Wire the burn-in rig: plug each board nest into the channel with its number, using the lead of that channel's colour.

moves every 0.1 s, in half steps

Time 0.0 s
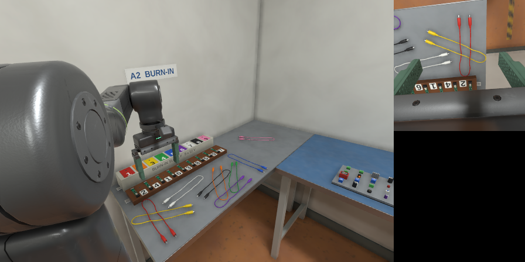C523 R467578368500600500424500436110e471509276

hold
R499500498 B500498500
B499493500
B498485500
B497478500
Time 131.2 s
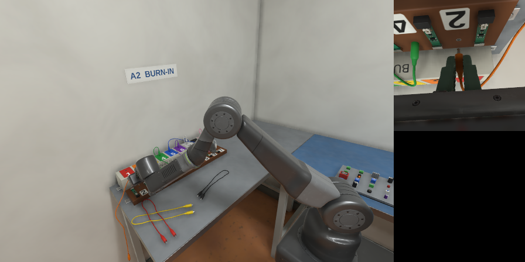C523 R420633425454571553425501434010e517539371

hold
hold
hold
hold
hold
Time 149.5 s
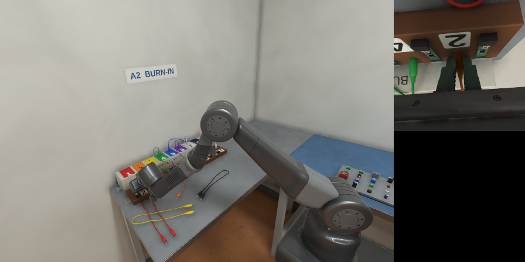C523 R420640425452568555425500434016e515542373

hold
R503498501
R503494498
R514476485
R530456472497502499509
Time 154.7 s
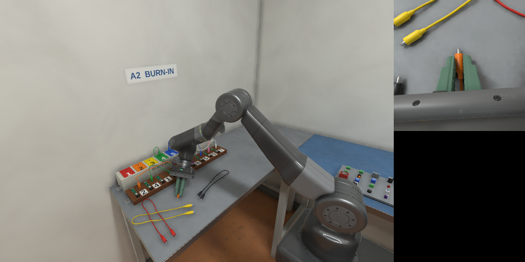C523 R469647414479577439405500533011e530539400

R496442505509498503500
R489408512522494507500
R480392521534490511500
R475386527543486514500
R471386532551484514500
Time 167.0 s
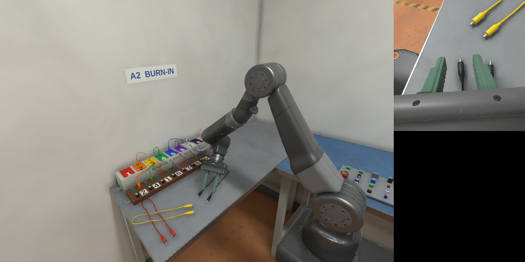C523 R504636406469571437410500544037e554519397

hold
hold
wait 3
R500514500500498500485
R499530498
R499538498
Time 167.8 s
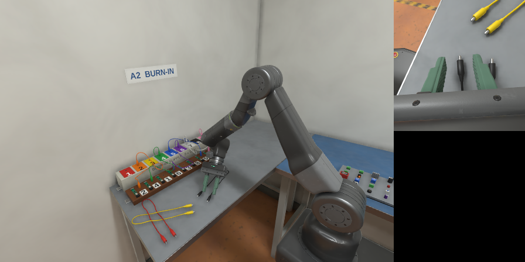C523 R504641406470571436410500543027e552521399

R502538499
R502532499
R502526499
R500514500
hold
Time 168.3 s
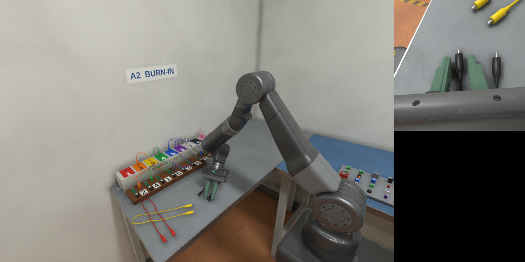C523 R504647406469571436410500543022e548525403

hold
R502502499500498500478
hold
hold
hold
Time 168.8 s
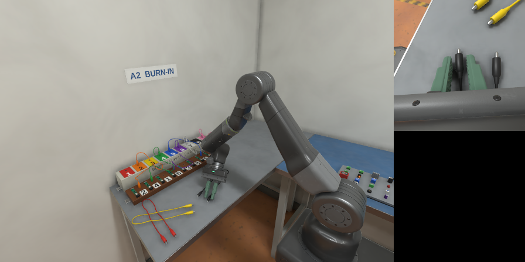C523 R504647406470570436410500543020e548525403

hold
hold
hold
hold
R497478507507500500500
R495454521516498501500
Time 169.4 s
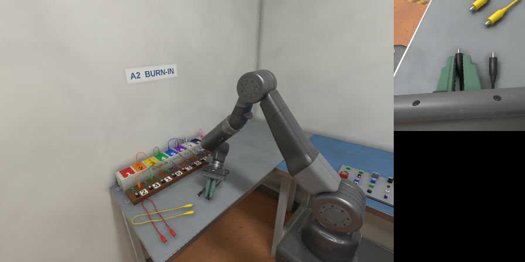C523 R504646407470571437410499543010e549524402

R487450548533496506500
R479462575548492511500
R473474588557490509500
R474484590561490507500
R473486591562488506500
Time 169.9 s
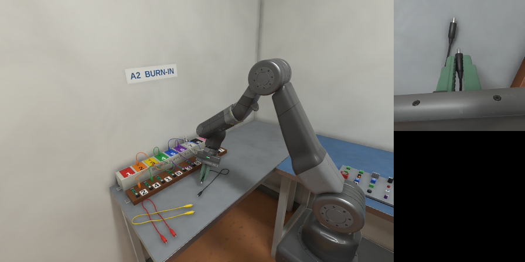C523 R497636429467591475407474528010e555516392

R474486593561488504500
R475484595562488499500
R478482595562488494500
R477482593560488488500
R478482592559488484500
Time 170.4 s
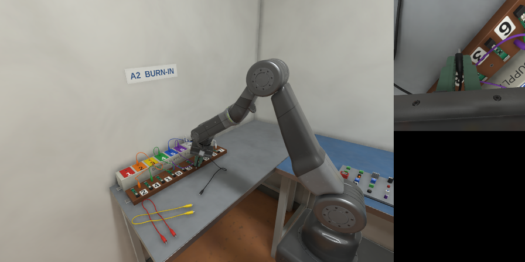C523 R491632453472594519404471503010e552516388

R478480588558488482500
R480480584555488482500
R480486581551490479500
R481496578549492479500
R484512562540494485500
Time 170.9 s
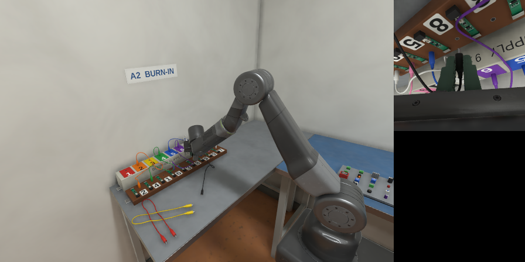C523 R485628476484579560402493483010e544523393

R492530537525496490500
R498530518513498494500
R502514506506498498500
hold
hold
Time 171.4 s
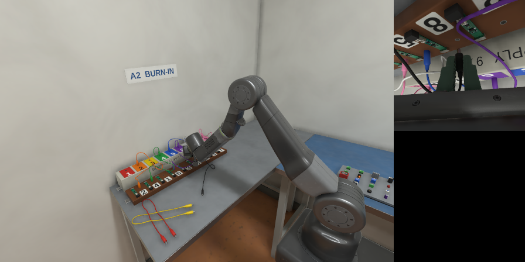C523 R484633481486571569402500480010e541528398

hold
R502502499
R502508499
R502516499
R502518499
R502514499
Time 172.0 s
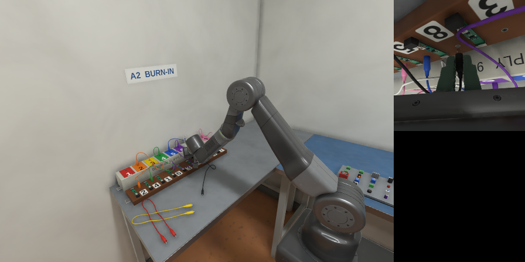C523 R484637481486571569402500480010e540530400

R504512499
R504512499
R502516499
R502522499
R502526499
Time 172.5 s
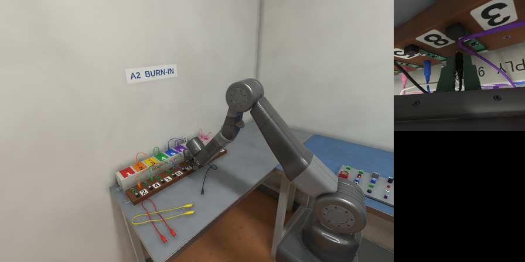C523 R484638481486570570402500481010e539531401

R502530499
hold
R502522499
R502514499
R502506499
